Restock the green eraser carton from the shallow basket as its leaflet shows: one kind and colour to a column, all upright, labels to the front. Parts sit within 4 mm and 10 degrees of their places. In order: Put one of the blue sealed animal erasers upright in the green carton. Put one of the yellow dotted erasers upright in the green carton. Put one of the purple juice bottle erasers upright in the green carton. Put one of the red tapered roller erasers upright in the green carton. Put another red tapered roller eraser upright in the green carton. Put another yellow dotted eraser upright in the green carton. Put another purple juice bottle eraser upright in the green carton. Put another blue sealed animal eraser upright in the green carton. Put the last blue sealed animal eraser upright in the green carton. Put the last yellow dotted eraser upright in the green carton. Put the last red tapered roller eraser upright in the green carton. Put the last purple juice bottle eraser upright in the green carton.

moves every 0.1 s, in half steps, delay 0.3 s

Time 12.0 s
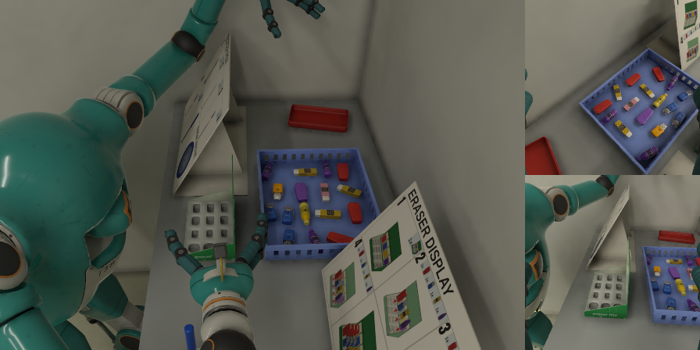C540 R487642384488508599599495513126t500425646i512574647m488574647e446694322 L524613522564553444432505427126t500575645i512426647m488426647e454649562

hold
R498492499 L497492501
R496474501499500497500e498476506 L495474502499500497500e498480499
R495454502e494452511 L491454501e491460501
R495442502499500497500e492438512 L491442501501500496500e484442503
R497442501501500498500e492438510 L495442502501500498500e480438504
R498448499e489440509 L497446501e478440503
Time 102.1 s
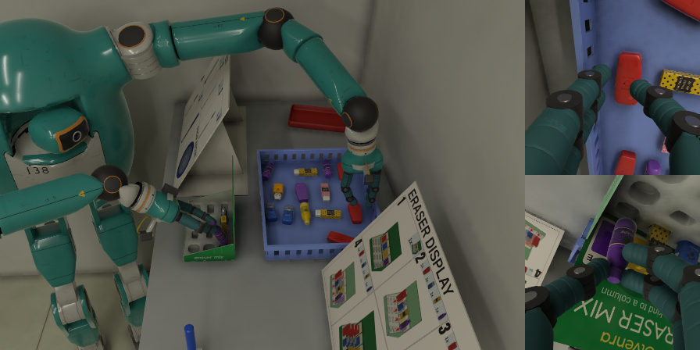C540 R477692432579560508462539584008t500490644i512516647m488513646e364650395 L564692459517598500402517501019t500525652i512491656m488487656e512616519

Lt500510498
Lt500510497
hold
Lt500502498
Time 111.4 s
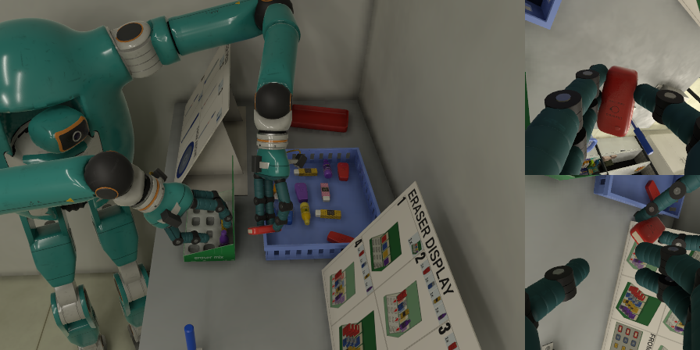C540 R482663405561575526571434525036t500473645i512526647m488526647e374633398 L508672420499587450552458426022t500525644i512488656m488484657e510608523

R526520505509510503500 L486496491496486511500
R526526511
R520522509 L500500500
R513512506
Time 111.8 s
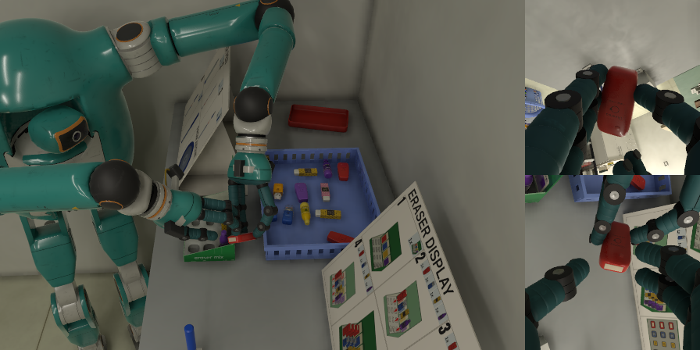C540 R487661402563572530577438488036t500473645i512526647m488526647e379631403 L496669411495580440583470453022t500525644i512488656m488484657e511609519

R506506502
hold
hold
hold
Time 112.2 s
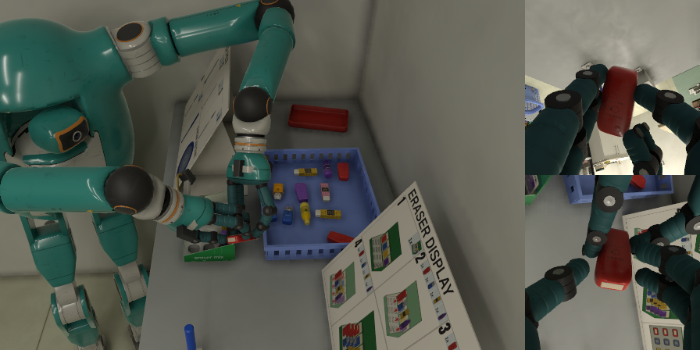C540 R491665403563572530577438487036t500473645i512526647m488526647e383633407 L496669411495580440584471454022t500525644i512488656m488484657e511609519

Rt500504502m500497501
Rt500507499m500493498
Rt500508499m500493498
Rt500509498m500493498
Rm500493498
hold
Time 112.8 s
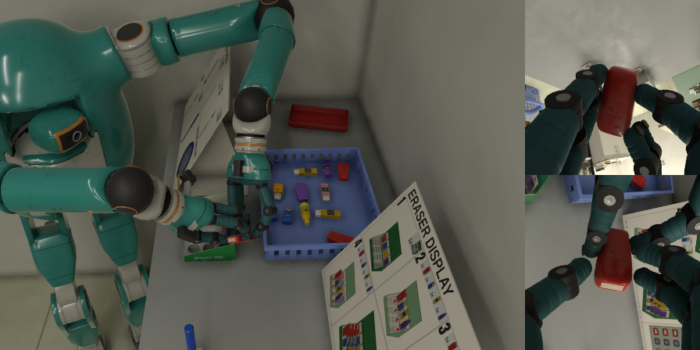C540 R491665403563572530577438487031t500476646i512526647m488524647e383633407 L496669411495580440584471454022t500525644i512488656m488484657e511609519

Rm500492498
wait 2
Lt500507501i500500501m500499500
Lt500505500m500499500
Lt500504499m500501500
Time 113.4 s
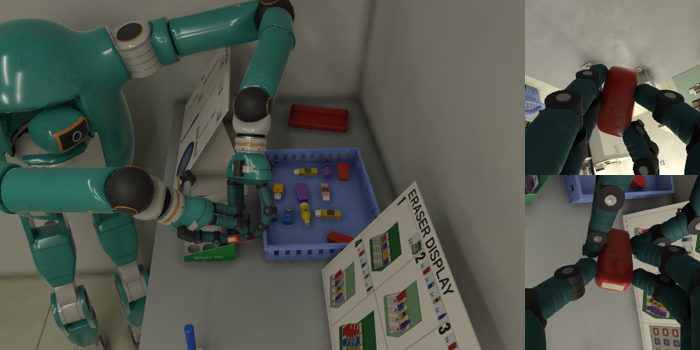C540 R491665403563572530577438487027t500480646i512526647m488522646e383633407 L496669411495580440584471454022t500525644i512488656m488484657e511609519

Lt500504499m500499500
R499500502 Lt500505499m500499500
Lt500504500
Lt500503500i500499500
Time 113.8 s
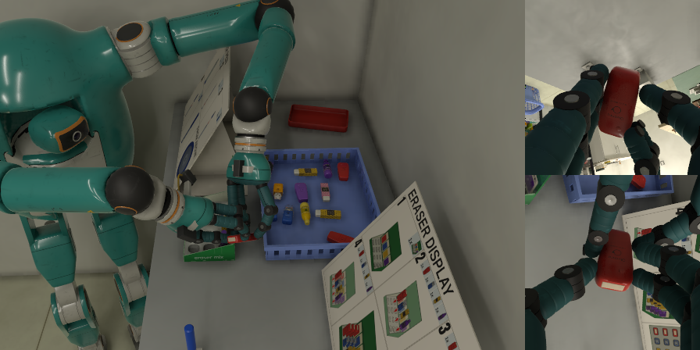C540 R491665403563572529577438487027t500480646i512526647m488522646e383633407 L496669411495580440584471454026t500530644i512489656m488485657e511609519

Lt500502501
hold
Lt500501501
Lt500501501
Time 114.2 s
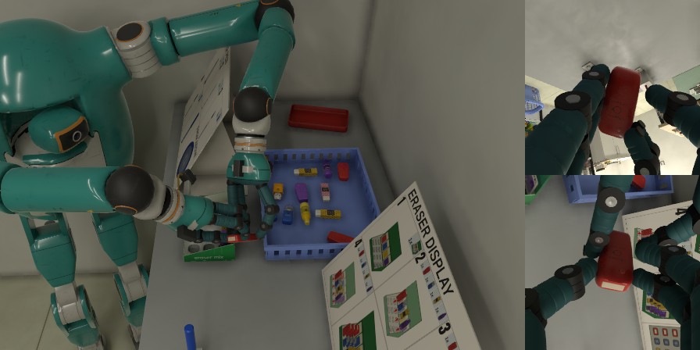C540 R491665404563572529577437487027t500480646i512526647m488522646e383633407 L496669411495580440584471454030t500535644i512490656m488486657e511609519

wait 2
L501494509
R498498499 L502490520
R490492503496496499500 L505484535501496503500
R480486508491492495500e473496474 L513484549504490508500i500499500m500499500
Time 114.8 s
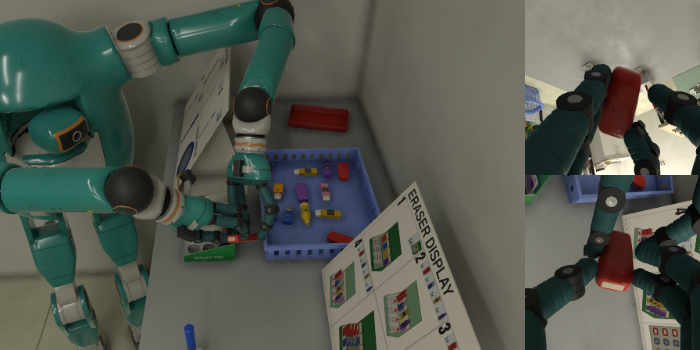C540 R491665403563572529577437487027t500480646i512526647m488522646e383633407 L496669411495580440584471454032t500537645i512491656m488486657e511609519

R466482524478480490500e453498459 L530496548510476520500t500499499i500499500m500499500
R452480547465468486500 L549514542517460531500
R448486567453456482500 L567530538523444537500t500498499
R451486583446450479500 L579532535527434539500t500498499
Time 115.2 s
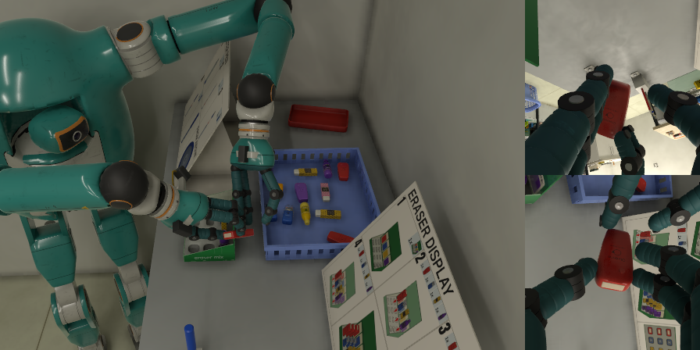C540 R488663405564572528576435494027t500480646i512526647m488522646e380633404 L499666420495581441587475458029t500537645i512493655m488488656e510607526

R459496596443446481500 L583538535527430539500t500498499
R468504599441446480500e490480492 L583540535528428537500t500498499e506504477
R475518597441446482500 L581540534529426533500
R482530595442446484500 L582538532528424529500
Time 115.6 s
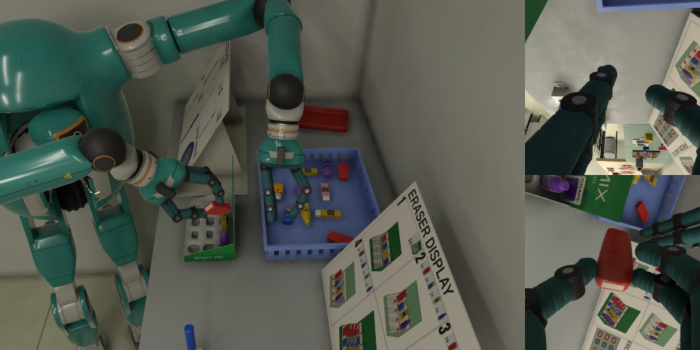C540 R479660418565573523564432536027t500480646i512526647m488522646e369632395 L512671427494588452600502492025t500535644i512495655m488490656e509608529

R487544593441446486500 L582540532530422525500t500501500
R489552589441446486500 L582540532529424520500t500501501
R489560581441448488500 L569542528525436515500t500502501
R489566575441450488500 L552544522518450510500
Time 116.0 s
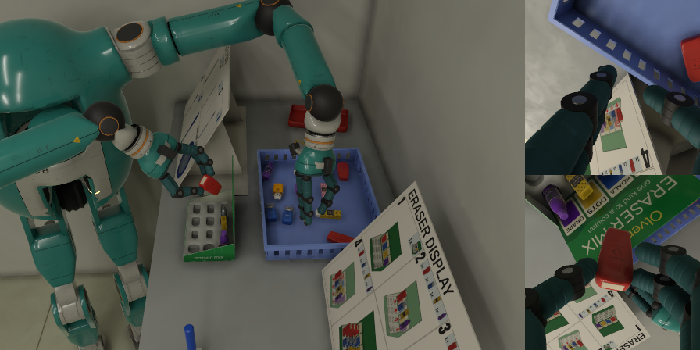C540 R473665441566573516526457586027t500480646i512526647m488522646e369629395 L532681435492595470580523555023t500533643i512496655m488490656e511610523

R496572562452458486500 L530536512511470506500
R505574546465468484500 L511526506506488502500
R510568527482482485500 L502514501
R513558511493494489500
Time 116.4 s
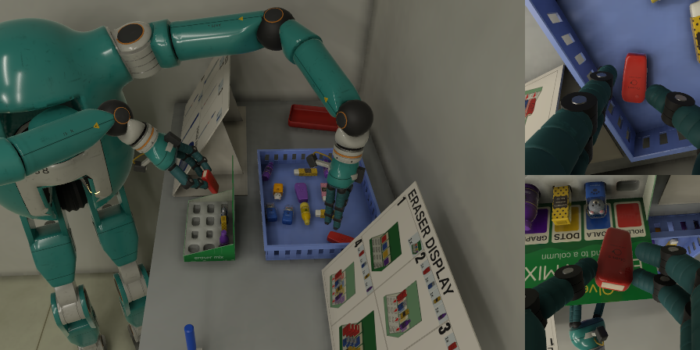C540 R472678458568573509487499599027t500480646i512526647m488522646e377628401 L545690441492598483546519587025t500535644i512496655m488490656e512614513

R511540504500498494500 Lt500499500
R508522501
R504510501
hold
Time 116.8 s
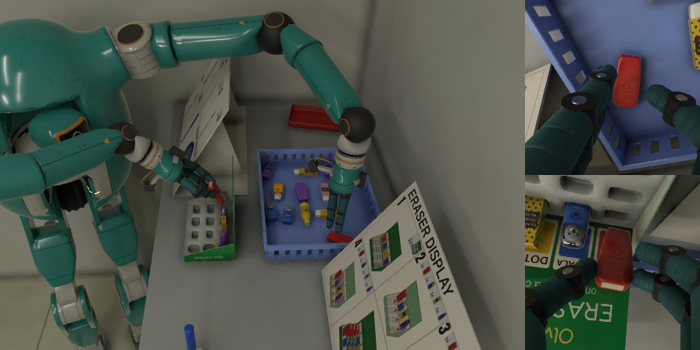C540 R474692463574567508477514596027t500480646i512526647m488522646e381637405 L546692441492598485544517588025t500536644i512496655m488490656e512616511

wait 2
Lt500505500
hold
Lt500504500
hold
